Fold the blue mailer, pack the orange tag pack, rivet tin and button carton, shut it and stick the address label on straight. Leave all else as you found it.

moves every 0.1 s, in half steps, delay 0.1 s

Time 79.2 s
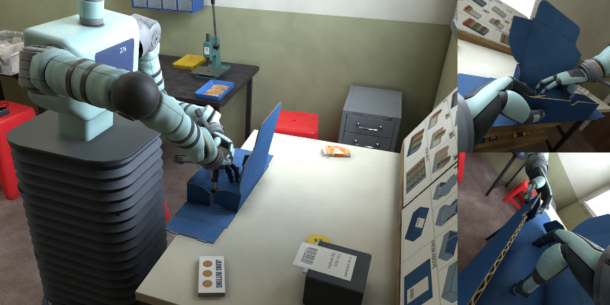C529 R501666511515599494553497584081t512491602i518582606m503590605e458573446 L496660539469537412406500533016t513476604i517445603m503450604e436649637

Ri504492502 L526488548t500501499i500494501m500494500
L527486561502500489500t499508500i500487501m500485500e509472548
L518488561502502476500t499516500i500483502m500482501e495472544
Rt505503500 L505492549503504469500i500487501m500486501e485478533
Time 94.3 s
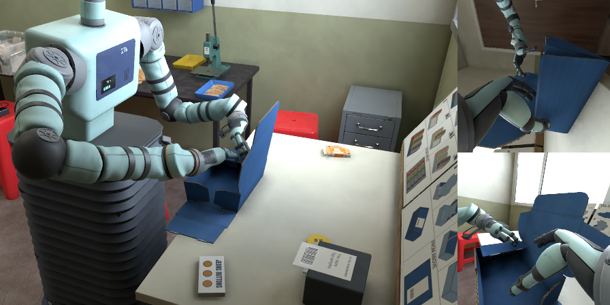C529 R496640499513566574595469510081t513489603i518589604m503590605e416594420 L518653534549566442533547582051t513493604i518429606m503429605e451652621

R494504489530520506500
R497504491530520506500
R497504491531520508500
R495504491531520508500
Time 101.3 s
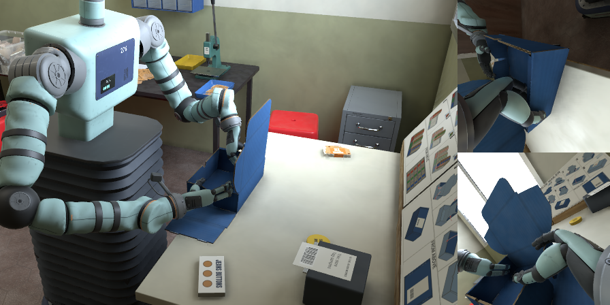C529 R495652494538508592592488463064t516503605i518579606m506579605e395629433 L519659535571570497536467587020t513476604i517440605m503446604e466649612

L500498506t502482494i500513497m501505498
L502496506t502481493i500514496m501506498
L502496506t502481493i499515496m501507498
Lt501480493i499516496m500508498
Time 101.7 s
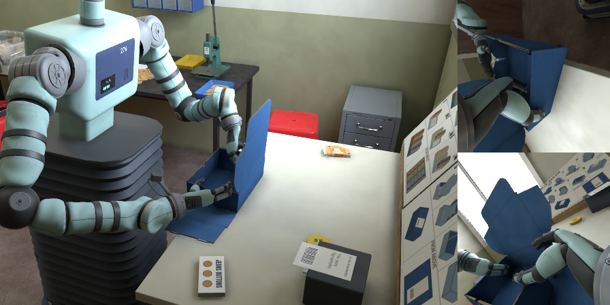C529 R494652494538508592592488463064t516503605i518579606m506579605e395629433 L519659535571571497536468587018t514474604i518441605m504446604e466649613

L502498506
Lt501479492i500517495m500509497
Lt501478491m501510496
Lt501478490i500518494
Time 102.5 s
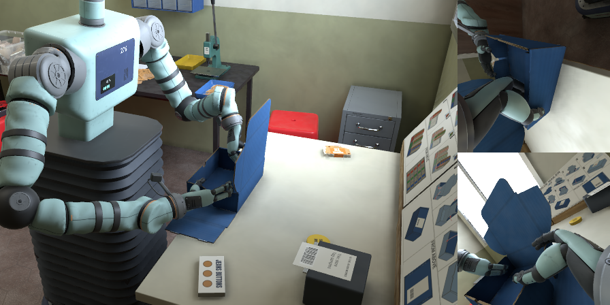C529 R495652494538508592592488463064t516503605i518579606m506579605e395629433 L520659536571571497536468587005t513468602i517449604m504451603e466648614

L497496499t503476488i500515494m500510496
Lt502480491i500511496m500508497
hold
L500498500498500501500t502479490m501507497
L500496500487500505500t502477489i500513495m501509496
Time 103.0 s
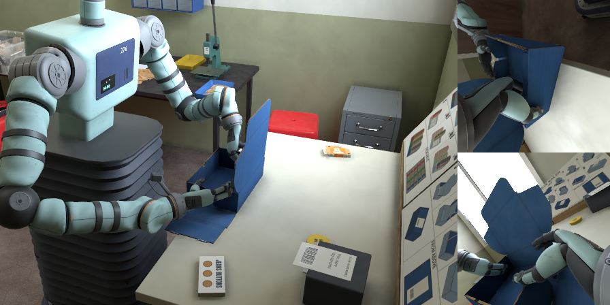C529 R494652494538508592592488463064t516503605i518579606m506579605e395629433 L520659536571571497536468587005t513468603i517450604m503452604e466648614

L499494503476500509500
L499492503470500511500e477508519
L500494504470500511500t503476489i499513495m501510496e476508515
L500494504473500512500m501510495
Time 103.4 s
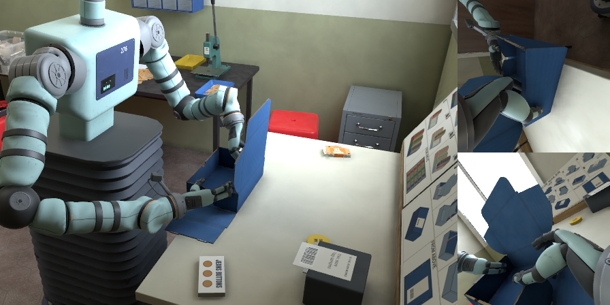C529 R495652494538508592592488463064t516503605i518579606m506579605e395629433 L520658536565574481538490592004t512468603i518451604m503451605e462650618

L501494502474500512500t503478490i499511496
L501496502483500506500t504475487i499514494m500513493
Lt505473485i499516493m500515492
Lt507470483i498518491m501516491
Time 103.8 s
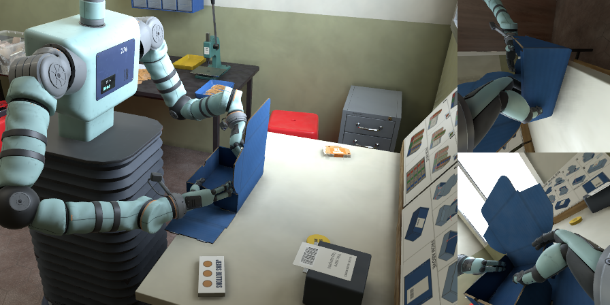C529 R494652494538508592592488463064t516503605i518579606m506579605e395629433 L520658536561574472538504592003t511467603i519451604m501451605e460650620

Lt507471483
Lt507472484i496516492
Lt506475487i495513493m503514492
L499496503t505482492i495509496m502512494
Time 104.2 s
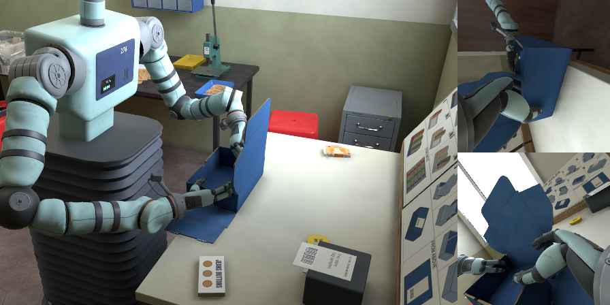C529 R494652494538508592592488463064t516503605i518579606m506579605e395629433 L520658536561574472538504592003t512467603i520451604m503451605e460650620

L497494503t504483493i497508497
Lt505479490i500511495m499513493
Lt506475487i500514494m501515491
Lt507473485i500516493m502516491
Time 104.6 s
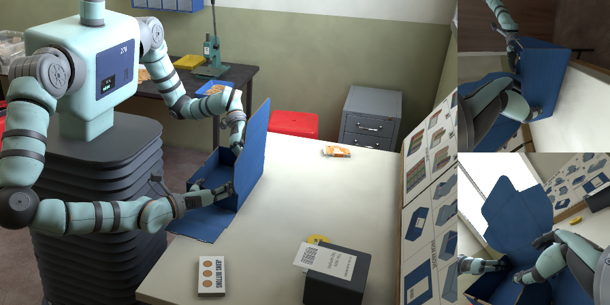C529 R494652494538508592592488463064t516503605i518579606m506579605e395629433 L520657536561574472539503592004t511467603i517451604m502450605e460650620

Lt507472484i500516492m503517490
L503502501502498499500
L503510501508498497500
L503514501t505473485i494516492m503516491
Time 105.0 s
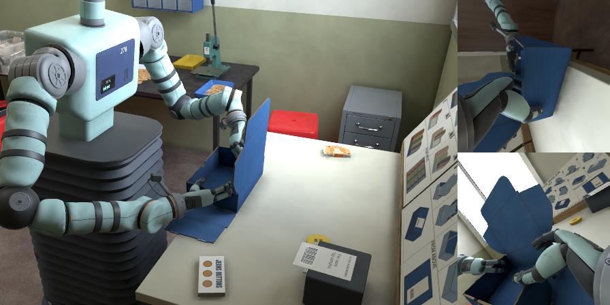C529 R494652494538508592592488463064t516503605i518579606m506579605e395629433 L520658536561575473538502592003t514467603i523452604m502451604e460650620

L503512501500500500500t504476488i493514494m503514492
L503516503492500503500t504474487i493514493
L505518502483500506500t506473486
L507516502486500507500i501512495m504516491
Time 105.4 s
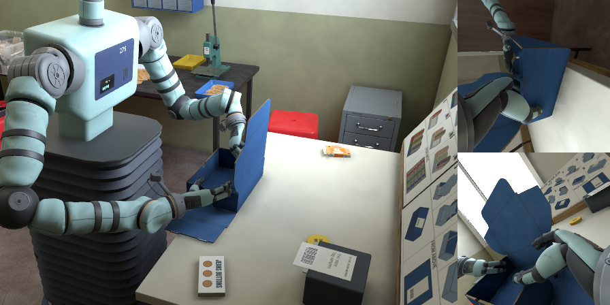C529 R494652494538508592592488463064t516503605i518579606m506580605e395629433 L519660536561574471538504592003t510468603i514452603m500452604e458650621

L507512502493498505500t507471484i503516492m504511495
L506512500t508470483i502517492
Lt508470482i500519491m501513494
Li497518491
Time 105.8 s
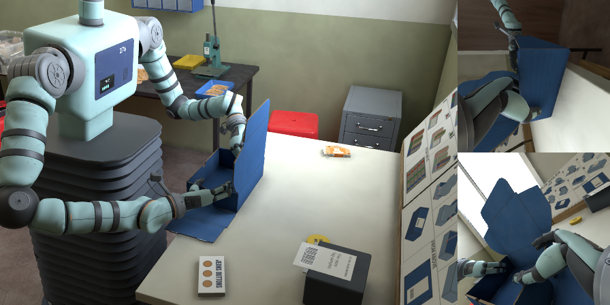C529 R494652494538508592592488463064t516503605i518579606m506580605e395629433 L520660537560573467537511592003t510466602i519452604m504450605e458650622

hold
L504516499500502500500t507476488i498515493m499512495
L502520499497500497500t505481491i497511495m498510496
L504522499497500497500t505484493i498510496m499509496
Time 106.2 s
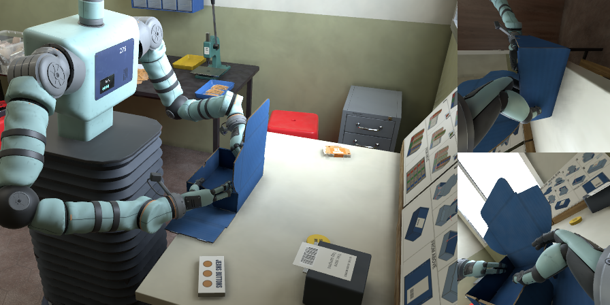C529 R494652494538508592592488463064t516503605i518579606m505579605e395629433 L520660537561572466537512592003t508466602i516451604m503449606e456651622

L506520498t506486495i501508497m500508497e489504493
Lt506488496i501507497m501507497
Lt507489497i500506498
Lt507489497
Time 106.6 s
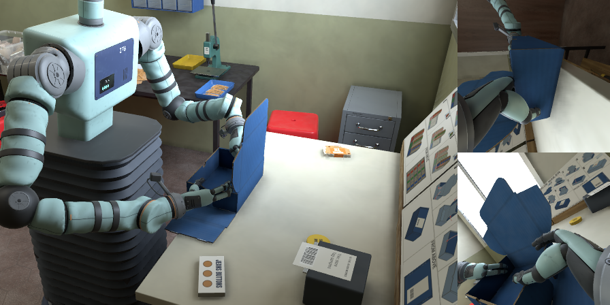C529 R494652494538508592592488463064t516502605i518579606m505579605e395629433 L520661537561571465538513592004t507467602i518451604m503450605e455651621

L502498499500500500500t506489497i500505499m500506498
hold
Lt505488496i500505498
L500500500
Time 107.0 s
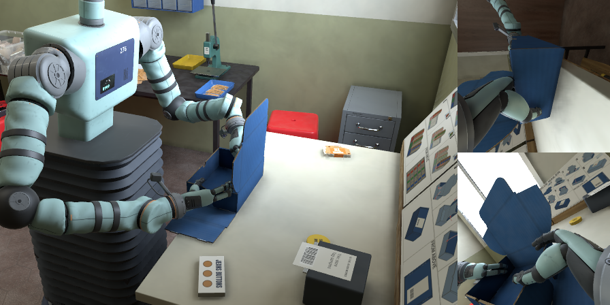C529 R494652494538508592592488463065t517502605i518579606m506578605e395629433 L520661537561571465538512592005t509468603i518451604m503450606e455651621

L500498500
hold
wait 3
R497488499m498501500 L500504500t502493498i500503499m501503499
R495472493498500501500t496496500i500502500m498503500 L502510499t500499500i500501500m500501500
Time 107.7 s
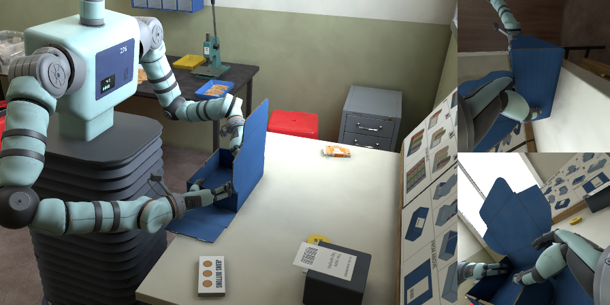C529 R494651494538509592592489463065t514501605i518579606m504579605e394628433 L520661537561571465538512592005t509468603i517451604m503449606e455651622

R488470474494500502500t498494500i500504500m499505500 L502508499501500502500t500501500i500499500m500499500
R479480454491498503500t500495500i500504500m500505500 Lt501502500i500498500m500498500
R471486434485498506500t500497500m500503500 L500500500t501502500i500497500m500498500
R463488424481500505500i500501500 L500498500t501502500i500497500m500497500
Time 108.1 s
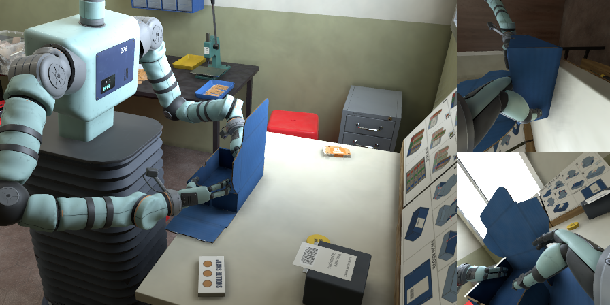C529 R491647486537515592593489464076t513495605i518584606m504584605e391617425 L520662536561572465538513592009t508470603i518449604m503448606e455651621

R459494441475500496500 L500496500t502510501i500491501m500492500
R460500466472500487500 L499492503500500500500t503515501i500485501m500487499
R463502486472500481500 L499480503501500504500t503519501i500481501m500484499
R464504501472498476500 L499466503503502508500t502520500i500481500m500483499
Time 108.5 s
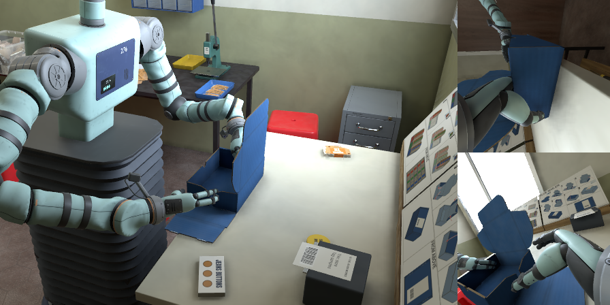C529 R483648474539531587591477467077t513494605i518584606m504584605e382609422 L520661536560572466538513592032t511481604i518437605m503437605e456651622

R467506508472498476500 L501448502504502511500t501519500i500482500m500483500
R469508509474500476500 L500436500504502518500t501519499i500487500m500483500e559478498
R467508510474500476500 L496436495506500521500t500514499i500491499m500487500e561476492
R467508510474498476500 L490444489508498523500i500495499e562472488
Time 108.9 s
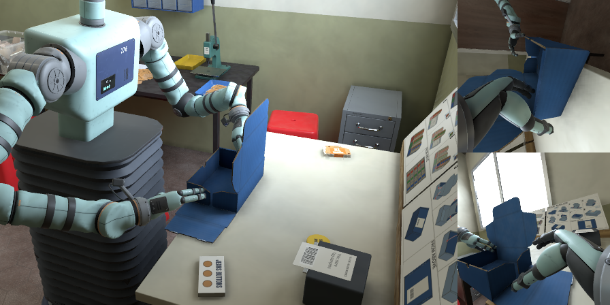C529 R475650475546542578584452476077t513494605i518584606m504584605e373613426 L520648536550581468537513592081t513507604i518413605m503414605e468646621

R468508512474498476500 L480460482510496522500t500503499
R468508512474498476500 L475478477512492521500
R467508510474498476500 L472488476512490521500
R467508510472498476500 L471492472510492522500
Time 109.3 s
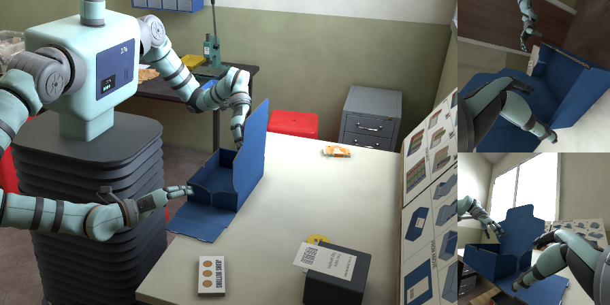C529 R468653477554548569573433489077t513495605i518584606m504584605e366616430 L515643531538590478529510595081t513510603i518412605m503411605e478642617

R467508510472500476500 L471494472512492521500
R468508512474500476500 L469496473512490521500
R468508512474498476500 L469496473512490521500e521490465
R469510509474498476500 L471502474512492521500
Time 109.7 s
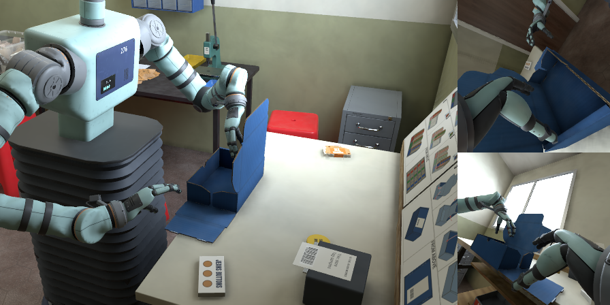C529 R461655479563550559559420505077t513495605i518584606m504584605e359618435 L508643525524597490521505598081t513510603i518412605m503411605e484638610

R470514505475498477500 L478526480508494516500
R470518500473498478500 L485548488504494511500
R472524493473500478500 L490562495
R474530486473500478500 L496568501e458530501
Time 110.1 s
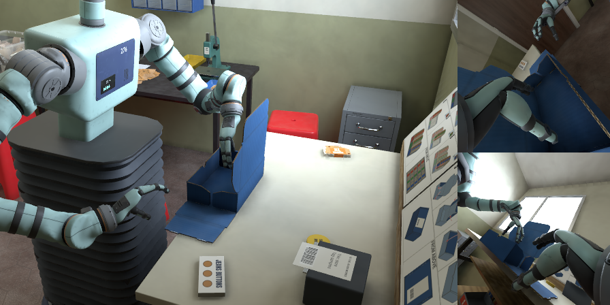C529 R456659478571550550546414521077t513495605i518584606m504584605e355619439 L504651522515599495516502599081t513510603i518412605m503411605e481641608

R478540476473500478500 L499562503e460526500
R481550465471502479500 L499552503
R483554459471502479500 L498538501
R483552459472502481500 L499526503
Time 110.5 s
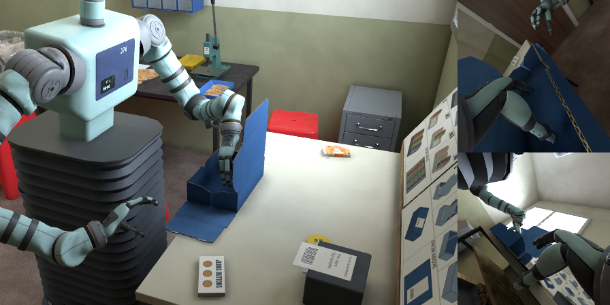C529 R451670470581546538529414541077t513495605i518584606m504584605e355624442 L504665522515599495517503599081t513510603i518412605m503411605e474646608

R486542467475502484500 L501520502
R489532476481502488500 L501520504
R497516486 L502520506
Lm501499500
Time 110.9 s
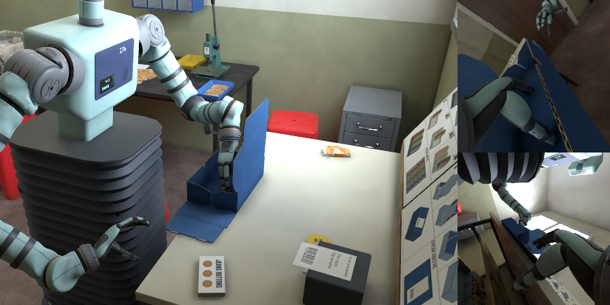C529 R448678464585542531522418553077t513495605i518584606m504584605e357627444 L503666521516599495516502599081t511512602i517412605m502411605e473646608

R503498501 Lt503497501i501498499
Lm502499501
Lt504497501
Lt504496501i501497499m503499501
R504498500
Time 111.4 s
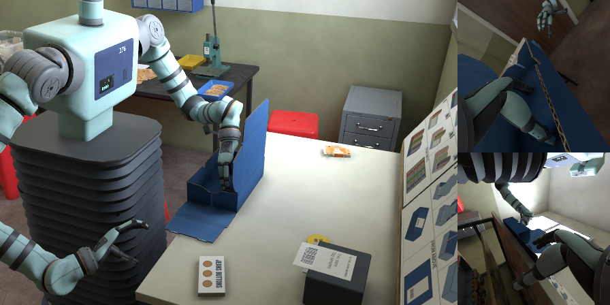C529 R448678464585543531522418553077t513495605i518584606m504584605e357627444 L503666521516599495516502599081t511512602i517412605m502411605e473646608

R507498502 Lt505496502i501497499m503499501
Lt505496501
Li501498499
Lt505495501
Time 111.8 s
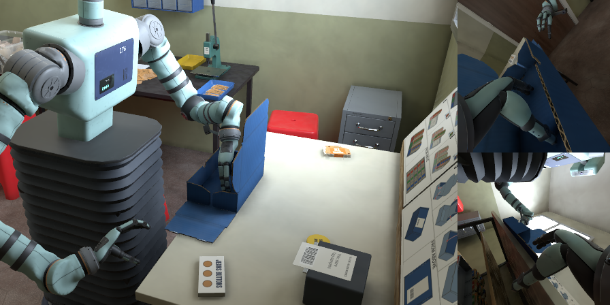C529 R449678464585543531522418553077t513495605i518584606m504584605e357627444 L504666521516599495516502599081t512512603i518410604m503410605e473646608

hold
Lt505494501
Lt506494501
hold
Lt506495501i500498499
hold
Lm503501501
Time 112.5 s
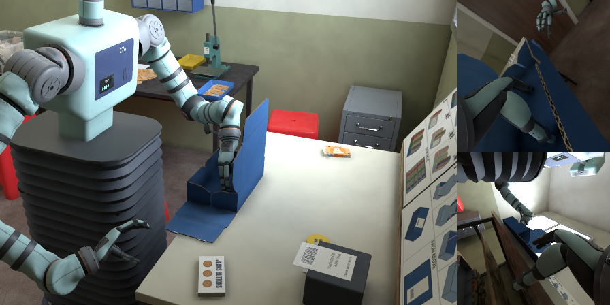C529 R449678464585543531522418553077t513495605i518584606m504584605e357627444 L504666522516599495516502599081t512511602i518412604m504409605e473646608

Lt506495501
hold
Li499498499
hold
Lm502501501
Lt506495501m502502501
hold
hold
Lt507495501
Li501497498
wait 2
Li500497498m502503501
Li500497498
Li500496498
L501522504499500503500t507495501i500496498
Li500495498
Li500495497
hold
Li500499500
Li500501501m502504501
hold
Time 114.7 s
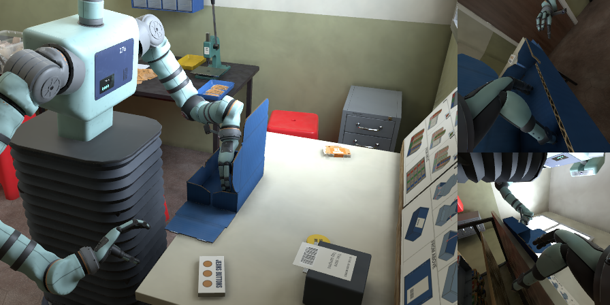C529 R449678464585543531522418553077t513495605i518584606m504584605e357627444 L504666522516599496517502599081t512511602i518409604m503410605e473646608

hold
hold
hold
hold
Li501500500m502504502
Lt508495501
Lm502505502
hold
hold
hold
Lt507495501
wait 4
Lt506495501i500499500
hold
Lm502506502
hold
hold
Li499501500m502506501
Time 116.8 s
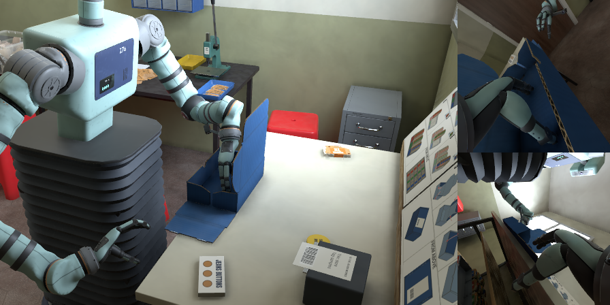C529 R449678464585543531522418553077t513495605i518584606m504584605e357627444 L504666522516599495517502599081t513512602i518410604m504410605e473646608

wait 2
Lt505495500
Lt505495501i501500501
hold
Lt505494501
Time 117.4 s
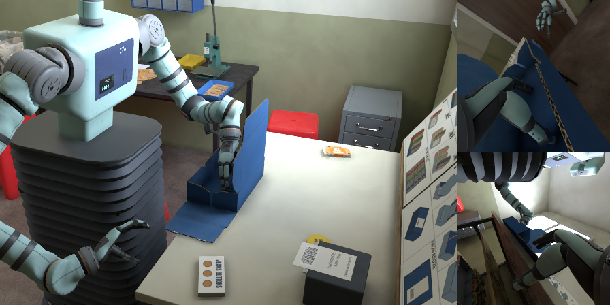C529 R449678464585543531522418553077t513495605i518584606m504584605e357627444 L504666521516599495516502599081t512512601i518411604m504410605e473646608

L500520504m502506502
R507500502t500503500i500497500m500496500 Lt505493502
R527508505503500497500t500508500i500491500m500491500 Lt505493502m502507502
R548516508509500495500t500511500i500489500m500488500 Lt505492502
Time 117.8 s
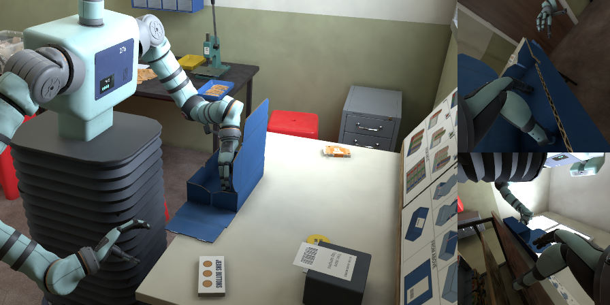C529 R450678464585542531522418552073t513497605i518582606m504582605e360629444 L504666522516599495516502599081t512512601i518411604m503410605e473646608

R562520511511500496500t500510500i500491500m500495500 L501520504
R562514511510500498500t500502500i500497500m500495500
R550494507506500500500t500502500i500498500 Lt505491502m502507502
R535470502504500499500t500504500i500498500m500498500
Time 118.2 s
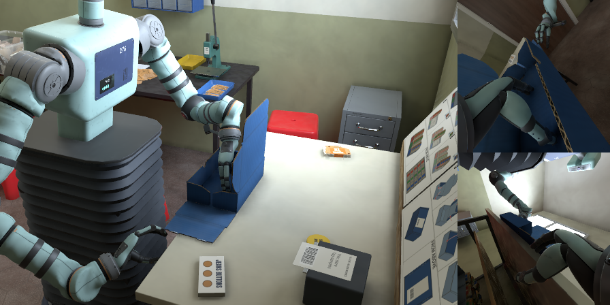C529 R464681466586537535519413545054t513506605i518572606m504572605e370637446 L504666522516599495516502599081t512512602i518411604m503410605e473646608

R518450504t501518498i500489499m500495499
R510440505t502532493i500479497m500489498 Li500499499
R510434509t500497500i500501500m500499500
R514430516498500501500t499485501i500510501m499505501 Lt505490502
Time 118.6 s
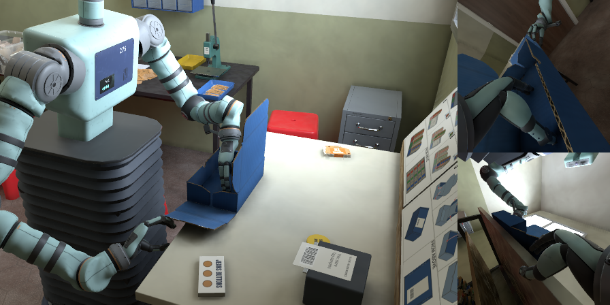C529 R467671467587536535518413545021t514528602i518557604m504564604e367632443 L504666522516599495516502599081t512512602i518412604m503410605e473646608

R522430524m499509501 Li501498499
R531432531496500501500i500505500m499507500 Lt505490503
R541440536494500502500 Li501497499
R550448537492500503500
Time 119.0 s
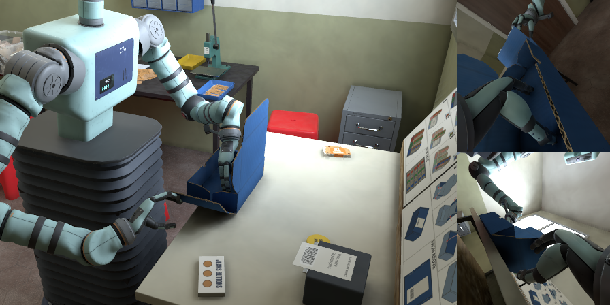C529 R473655473586538533520414548050t513508604i518570606m503572605e367629440 L504666521516599495516502599081t512512602i518412605m503410605e473646608

R556456541491500503500m500502500 Lm502507502
R556464543491500503500m501499500
R556472543489500504500i500502500m501497500 Li500498499
R555482544486500507500
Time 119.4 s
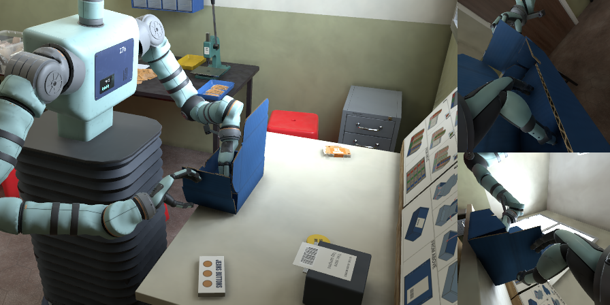C529 R486647482585543530522419554051t513508604i518569606m504572605e377630437 L504666521516599495516502599081t512512602i518410604m503410605e473646608

R552490543486500507500 Lt505490502i499500500
R546498538484500508500
R543506535478500510500i501502499 Lt505491502
R539512530473500512500
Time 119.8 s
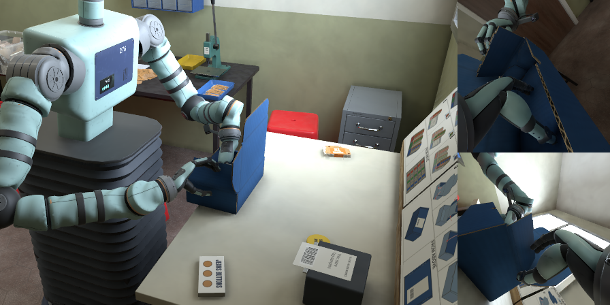C529 R495647490583550525526426562050t513508604i517570605m504571605e390629434 L504666522516599495516502599081t512511602i517411604m503410605e473646608

R530516519471500513500i501502500
R520518508469498514500 Lt505492501m502507501
R516518503471498513500 Lt505492501
R512516498476500511500 Lm503507501
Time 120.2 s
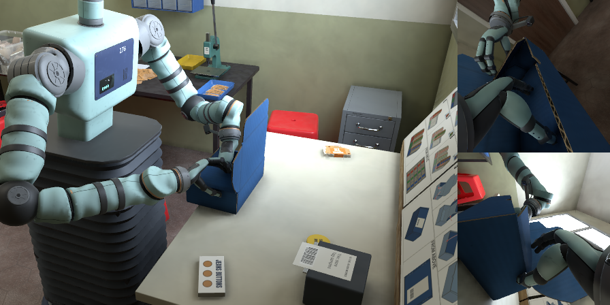C529 R500651492577563511532447579055t511505604i518574605m504571605e403620427 L504666522516599495516502599081t512511602i517410604m503410605e473646608

R506508498486500507500t502507500i500495500m500498500
R502502499t502512500i500491500m500497500
Rt502515500i500489500m500496500 Li501501501
Rt501510500i500493500m500498500 Lm502508502
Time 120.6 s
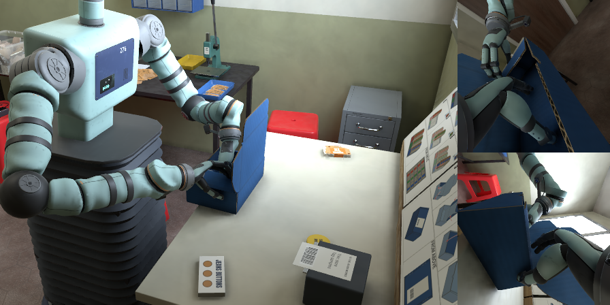C529 R501653492575566506534453582046t512510604i518569605m504568605e405616426 L504666522516599496516502599081t512512602i518410604m504410605e473646608

Rt501505500i500498500m499500500 Lm502508502
Rt501502500i500501500m500502500
Rt501501500i500502500 Lm502508502
Rt501501500m500502500 Lt505491502
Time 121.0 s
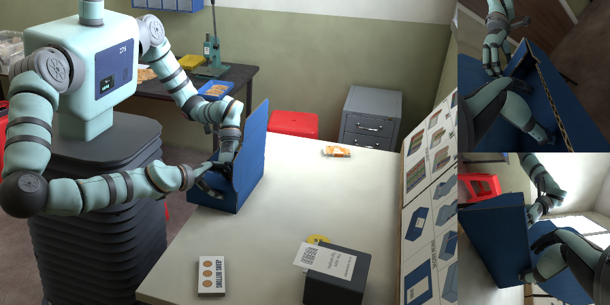C529 R501652492575566506534453582046t512509605i517568605m503568605e406616425 L504666522516599495516502599081t512512602i518411604m504410605e473646608

Rt501500500i500502500
hold
Rt501500500 Li500501500m502509502
Ri501501500
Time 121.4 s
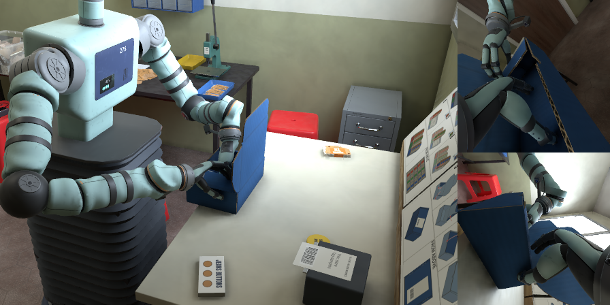C529 R501652492575566507534453582050t512508605i517570605m503570605e406616425 L504666522516599495516502599081t512512602i518411604m504410605e473646608

hold
Rm500501500
Rt501500500 Lt505490502
Lt505490503
R503500503496500501500t501507500i500496500m500498500 Li499501500
R505504502483500506500t502521497i500488499m500493499 Li499502500
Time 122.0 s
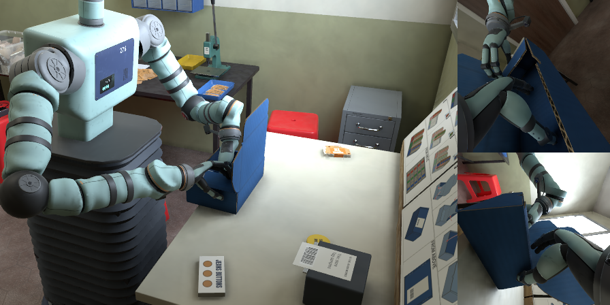C529 R501652492575566506534454582050t512508604i518570605m503570605e406616425 L504666521516599495516502599081t512512602i518411604m503411605e473646608

R507508502473500512500t503535492i500479497m500489498 Lt505489503i499503501
R506510504467500514500t504538488i500477495m500489497 Li500501501
R505510507465500515500t504538486i500480495m500490498 Lt505489502i501499500
R505510509467498514500i500484495m500489498
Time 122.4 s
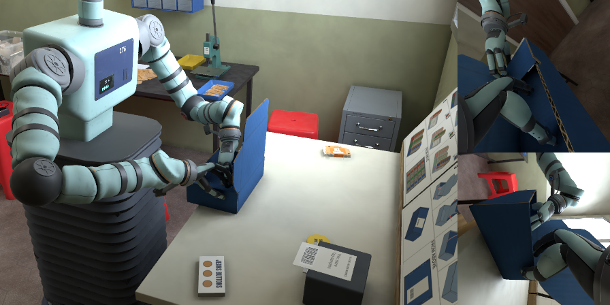C529 R501655490568572489538478590023t511520603i518554603m503557602e417604423 L504666521516599495516502599081t512513602i517413605m503412605e473646608

R503510509468498516500t504526491i499490497m500494500 Lt504489502i501498499m503506502
R503510509466500517500t503517495i499497499m500501501 Lt504490502
R504510511465498515500t503509498i500503500m500506502
R504512511466498517500t503504500i501506502m500506502e564466523
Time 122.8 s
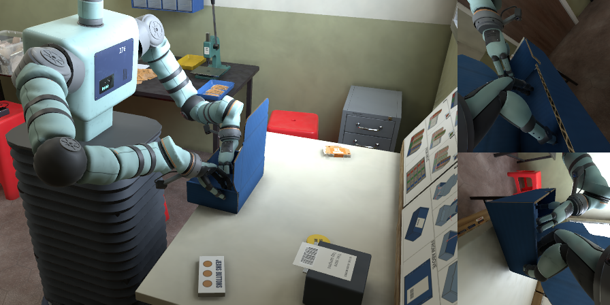C529 R501657490561573470539505592018t510522603i517551603m503554603e430595425 L504666522516599495516502599081t512512602i518411604m503411605e473646608

R505512509468500516500t503502501i501507502m500505502e562470528
R504510505468500516500t503502500i500505501 Lt505491502
R501506504473500512500t502501500i500503501m500503501 Li500500501m504506502
R501504502486500507500t501501500i500502500
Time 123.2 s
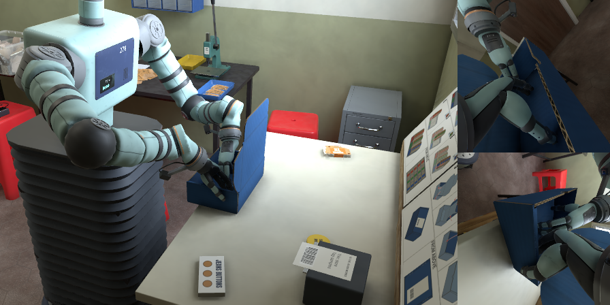C529 R501659491553571454537530588029t512518604i517559605m503559605e441590431 L504666522516599495516502599081t513512602i518410604m503411605e473646608

Rt500501500i501502500 Lt504492502
R500500500498500501500t500501500m500501500
hold
Ri500499500
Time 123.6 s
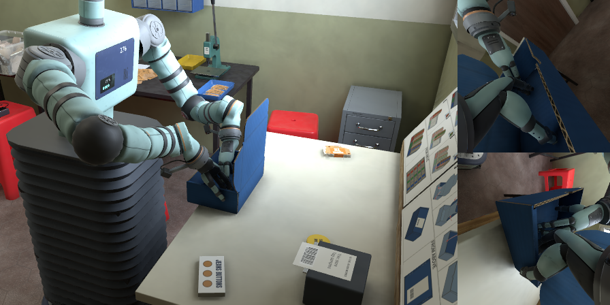C529 R501659491553570452536532587032t512517604i518562605m503561605e442590432 L504666522516599495516502599081t513512602i518411604m503411606e473646608

Rt500505500i500496500m500499500 Lt504493501
Rt500506499i500495499m500498499 Lm503506501
Rt500504499i500497499m500499499
Rt500507498i500495499m500498499
R499498498t501514497i500490498m500497499
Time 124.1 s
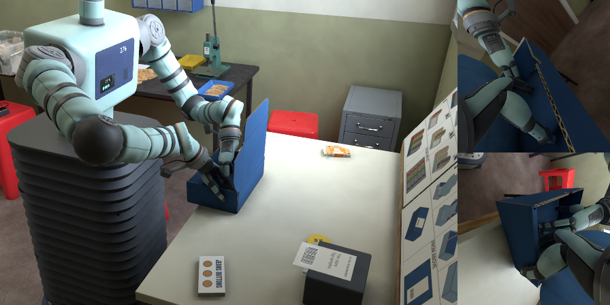C529 R501659491553570452536532587030t512518604i518560604m503560604e442590431 L504666522516599495516502599081t513512602i518411604m503410605e473646608

R499496496t501515496i500489498m500496499
R499496496t501518495i500488497m500496499
R499496496t501520494i500488496m500496499 Li499500500
R499496496t502523492i499484495m500496499
